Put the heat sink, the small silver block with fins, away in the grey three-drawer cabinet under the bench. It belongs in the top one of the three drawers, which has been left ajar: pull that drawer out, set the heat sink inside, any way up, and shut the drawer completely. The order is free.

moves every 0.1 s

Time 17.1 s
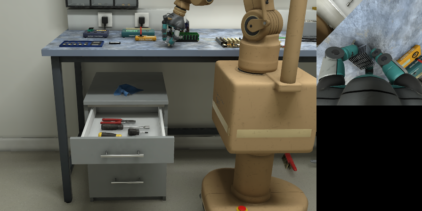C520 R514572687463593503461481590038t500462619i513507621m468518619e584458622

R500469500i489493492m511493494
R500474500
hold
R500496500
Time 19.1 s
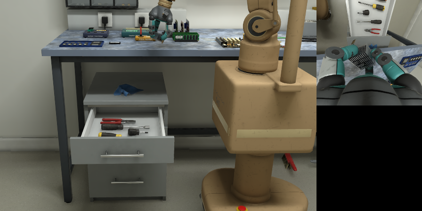C520 R498564650472596493410476535038t500462619i513507621m468518619e588455609

R482520478504481499500i491494494m511492493
R483523480504481499500i492494494m511492493
R483525482504480498500i492494494m511492493
R482527484504481498500i491494494m512492494
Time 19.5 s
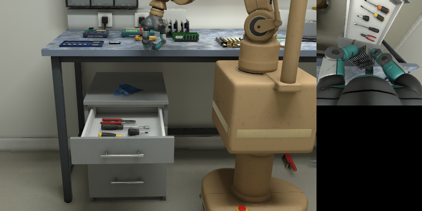C520 R491573642476597492403476508038t500462619i513507621m468518619e577458613

R483528486504481498500i492494494m512491494
R484529488504481498500i492494494m512491493
R484529490504481498500i492494494m512491493
R484530491504481498500i492494494m512491493
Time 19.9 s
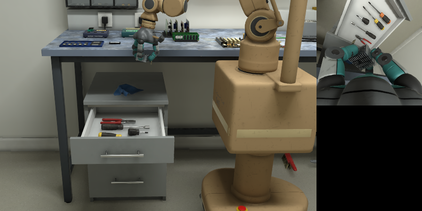C520 R484586637481598492404479480038t500462619i513507621m468518619e563463616

R484530493504481498500i492494494m512491493
R485531494504481498500i492494494m512491493
R485532495504481498500i492494494m512491493
R486532495504481498500i492494495m512491493
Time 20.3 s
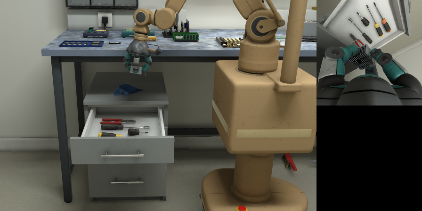C520 R477599634486599493413484454038t500462619i513507621m468518619e549472618

R486532496504481498500i492494495m512491493
R486532496504481498500i492494494m512491493
R485532496504481498500i492494494m512491493
R485532496504481498500i492494494m512491493
